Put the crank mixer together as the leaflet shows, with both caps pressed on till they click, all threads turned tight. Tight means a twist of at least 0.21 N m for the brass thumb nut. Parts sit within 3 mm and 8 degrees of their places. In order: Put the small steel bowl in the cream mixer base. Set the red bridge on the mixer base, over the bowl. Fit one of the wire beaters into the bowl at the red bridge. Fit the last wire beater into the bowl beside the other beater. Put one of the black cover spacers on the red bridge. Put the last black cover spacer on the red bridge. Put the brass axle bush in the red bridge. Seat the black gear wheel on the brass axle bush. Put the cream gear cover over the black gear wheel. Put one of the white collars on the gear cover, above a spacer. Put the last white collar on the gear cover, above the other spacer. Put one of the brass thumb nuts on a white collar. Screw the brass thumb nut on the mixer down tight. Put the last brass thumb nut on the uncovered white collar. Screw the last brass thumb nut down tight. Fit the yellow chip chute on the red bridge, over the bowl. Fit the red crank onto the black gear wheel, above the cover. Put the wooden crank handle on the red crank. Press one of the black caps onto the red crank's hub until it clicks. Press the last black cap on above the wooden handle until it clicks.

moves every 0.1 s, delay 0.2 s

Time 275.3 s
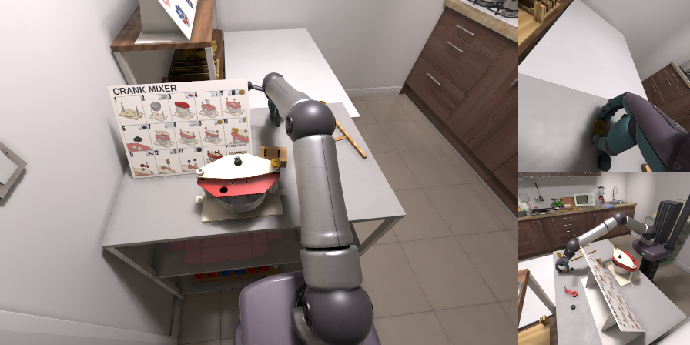C552 R518656452500600500531500595031t515524625i523569626m506570625r490540566l479539559e526579341

Rt500505500i500493500m500495500
Rt500500499i500499500m500495500
Rt500500499m500495500
Ri500501499m500498500
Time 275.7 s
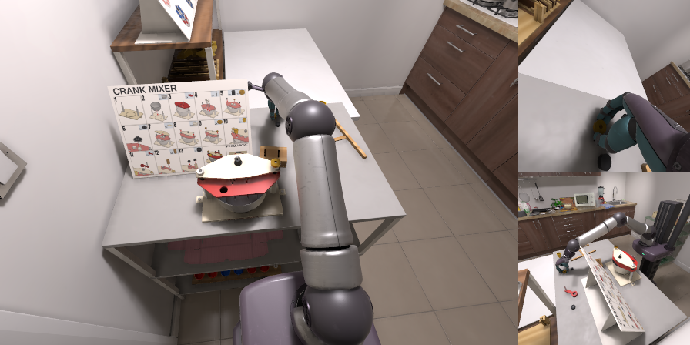C552 R518656452500600500531500595022t515527625i524564626m506564625r490540566l479539559e526579341

Rt501508499i500494499r500500499
Rt501512498i499492499m500498499r500500497l500500498
Rt501510499i499494499m500499499l501500497
Rt501509498i499494498m500498498r500500497
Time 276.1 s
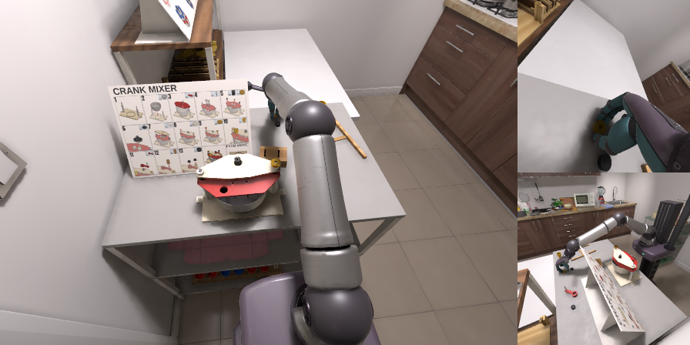C552 R518656452500600500531500595022t515526624i524563626m506562625r490540566l479539559e526579341

Rt501510498m500497498r500500497l501501497
Rt502511497i499493498
Rr500500497l500500498
Rt502511497i498492498m500496499r500500497l500500498
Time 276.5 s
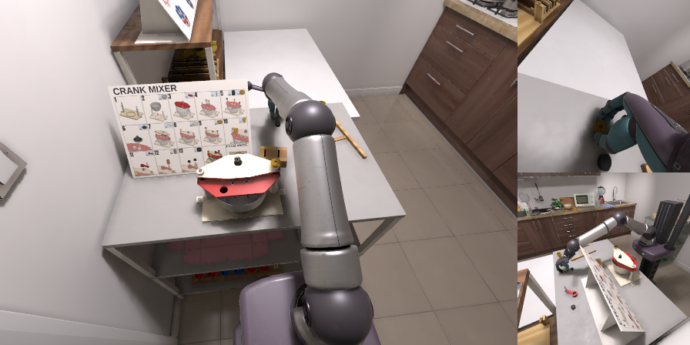C552 R518656452500600500531500595021t514527624i524563626m506562625r491540562l479540556e526579341

Rl500500498
R500492499r499501497l500501498
R501481498l500501498
R500462497500499500500
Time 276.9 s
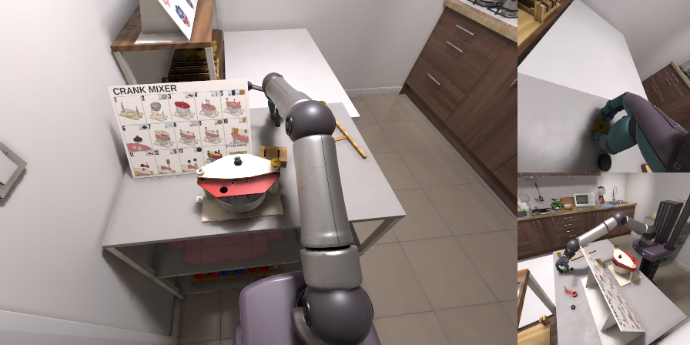C552 R518656452500600500531500595020t515527624i524563626m507562625r491540559l479540553e526579341

R500444494500498500500
R498433488500496500500r500502499l500501499
R497429480500495500500
R495432470500492500500
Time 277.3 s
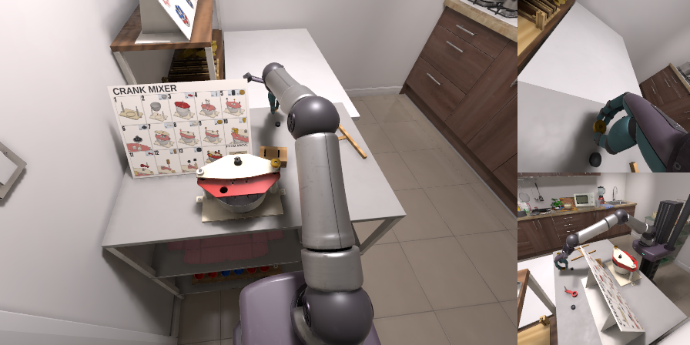C552 R518645451500600500530500595020t515527624i524563626m507562625r490541557l478541552e526575339

R492438459500489500500
R490447448500486500500
R489457439500483500500
R488467432500482500500
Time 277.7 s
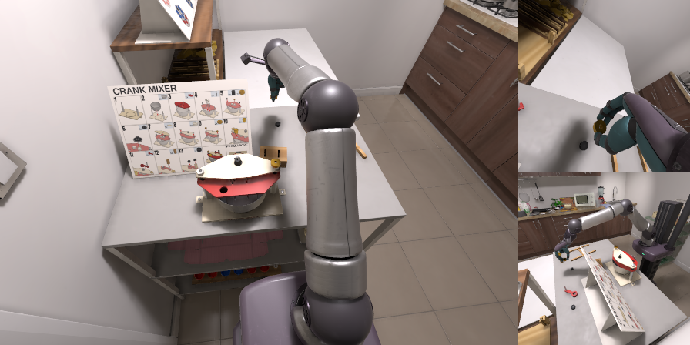C552 R515625442500600500521500598020t515527624i524563626m507562625r490543556l478542551e529562330

R487476428499481500500
R487482426499481500500
R487486425499481500500
R484489425500480500500
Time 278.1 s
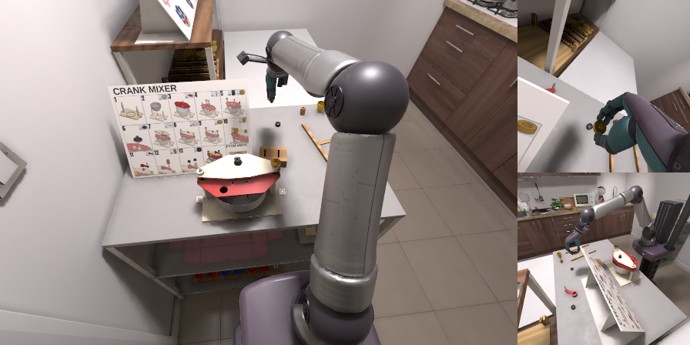C552 R511614422500600500502500600020t515527624i524563626m507562625r490543556l478542551e533545312

R479491427500480500500
R471493430500480500500
R463496435499479500500
R456498439499479500500
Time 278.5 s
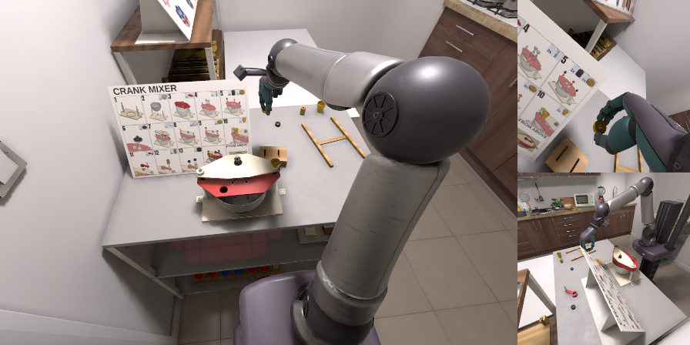C552 R505611400500600501481499598020t515527624i524563626m507562625r490543556l478542551e537536293

R452499442499479500500
R449499442499479500500
R449499442499479500500
R449500443499478500500
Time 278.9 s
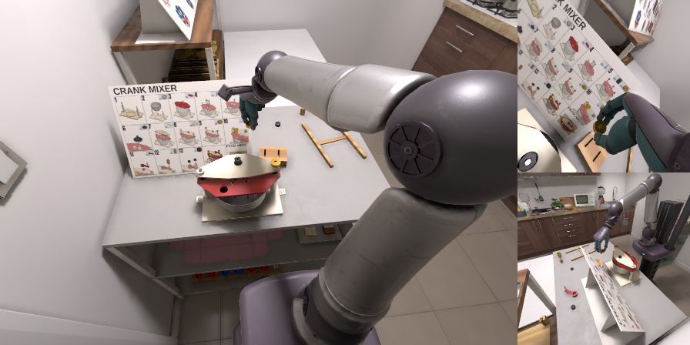C552 R491610381501600500460500592020t515527624i524563626m507562625r490543556l478542551e536532280

R449500443499478501500
R449500444499478501500
R450500444500479501500
R456500450500481500500
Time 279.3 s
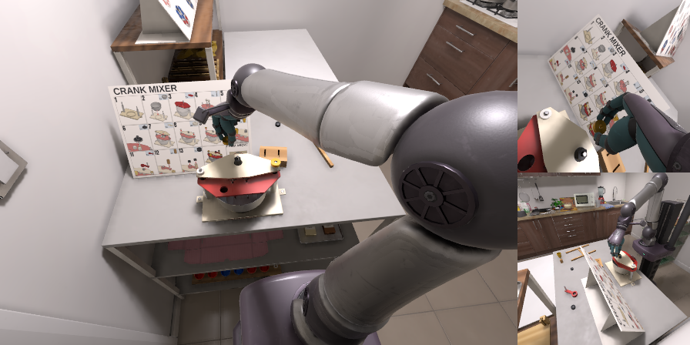C552 R475610364501600500440500580020t515527624i524563626m507562625r490543556l478542551e534530271

R465500459500485500500
R477499473499490500500
R488499485
R495499493
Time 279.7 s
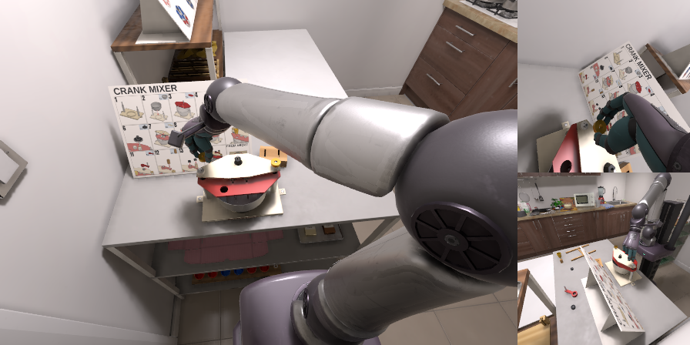C552 R461611350501600500426500567020t515527624i524563626m507562625r490543556l478542551e533530266

R499499497500499501500
Rt503511498i499491497m499497499
hold
hold
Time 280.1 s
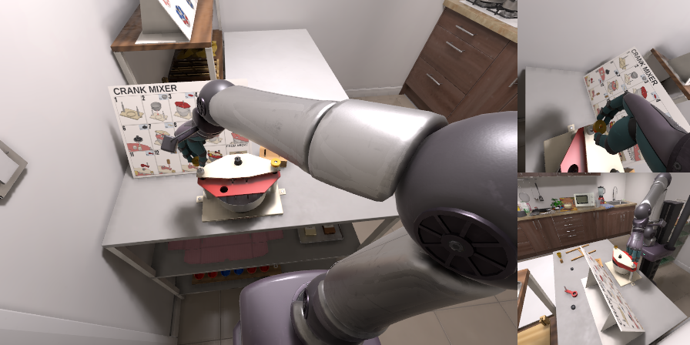C552 R458611347500600499423501564020t515527624i524563626m507562625r490543556l478542551e532530266

R502500500500500500500
R502501500
R501503500
R501505500
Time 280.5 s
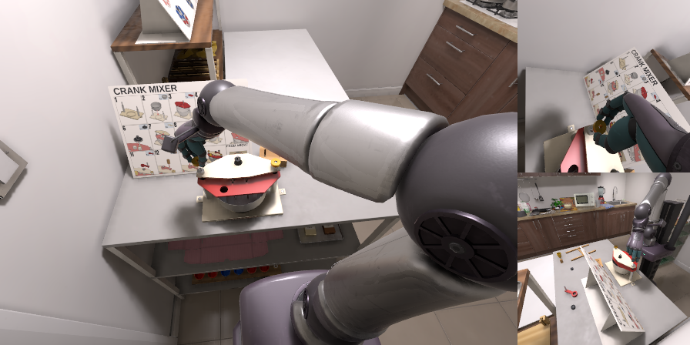C552 R459611347500600500423500564020t516527625i525562626m506562625r490543556l478542551e532530266

R501506500
R501506500t501511497
R501506500
R501506500
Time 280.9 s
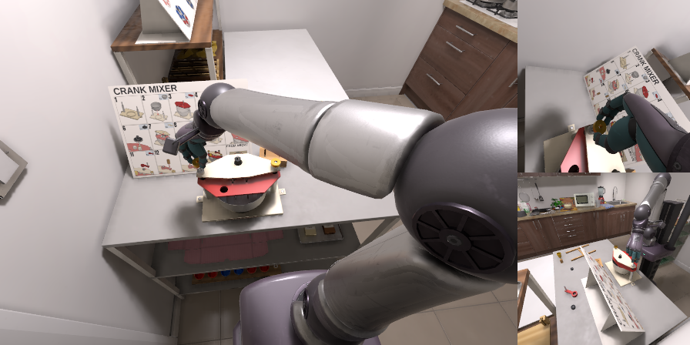C552 R459612348500600500423500564020t516527625i525562626m506562625r490543556l478542551e533530267

R502507500
R502506500
R501506501
R501506500
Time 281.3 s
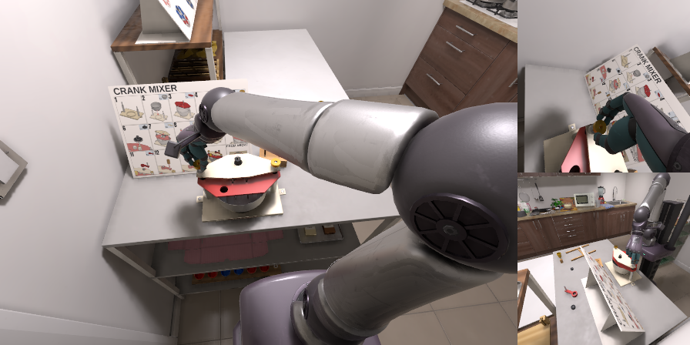C552 R459615348500600499423501564020t515527624i525562626m506562625r490543556l478542551e533530268

R501507500
R501507499
R501507499
hold
